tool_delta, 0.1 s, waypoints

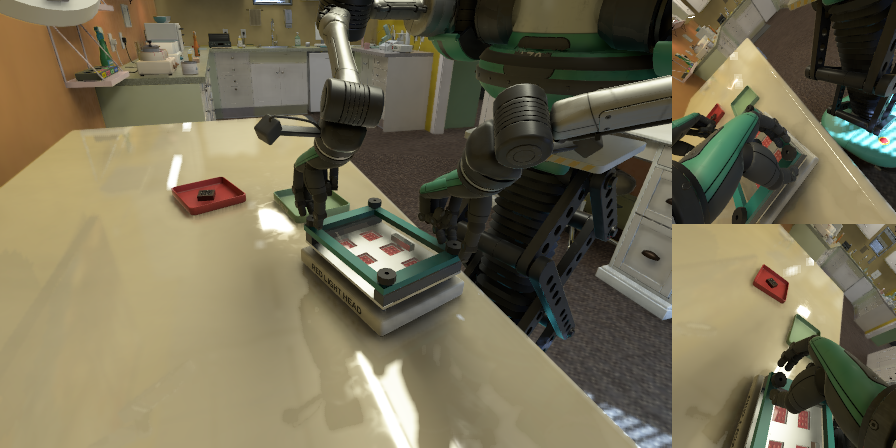R -38 280 555, 0 100 -1, -41 0 91, 36, tips 15 21 125, 23 72 125, 6 73 125, -10 41 66, -21 39 59. L 178 282 468, 2 100 -1, 21 -1 -98, 36, tips 15 -21 125, 23 -72 125, 6 -72 125, -10 -40 66, -22 -39 59. Base. Camera 380, 0 47 88, 100 -1 0

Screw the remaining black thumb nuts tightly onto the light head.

R500501500500500423499t500500500i500500500m500500500r500500499l500500500 L501499501502499446499t500501499m500500500r500500499l500500499 B500500500
